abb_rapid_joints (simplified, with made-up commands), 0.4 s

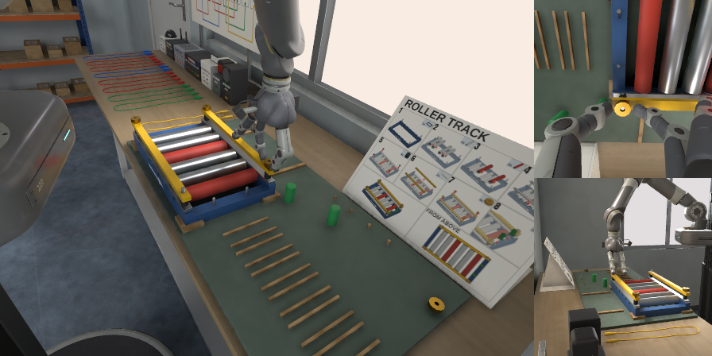R joints 4 49 41 105 -59 51 -59, 537 253 946, 0 0 -100, -31 95 0, 33, tips 0 -30 176, 30 120 161, 0 27 178, -30 125 157. Torso joints 871. Base. Camera 341 -391 1363, 24 78 -58, 97 -24 8
MoveAbsJ [3.6,49.3,40.8,104.6,-59.1,51.2,-59.5], v10, fine, tool0;
g_MoveTo 33.1;
Set_thumb [0.0,-29.5,176.2];
Set_index [30.3,120.2,161.0];
Set_middle [0.0,26.8,178.2];
Set_ring [-30.3,125.0,156.6];
Set_torso [870.8];
Set_base [0.0,0.0,0.0];

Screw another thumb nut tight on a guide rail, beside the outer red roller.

MoveAbsJ [7.5,52.2,46.4,104.5,-65.9,54.8,-104.0], v60, fine, tool0;
Set_thumb [0.0,-29.4,176.3];
Set_index [30.3,123.2,157.9];
Set_middle [0.0,26.9,178.1];
Set_base [0.2,0.0,0.0];
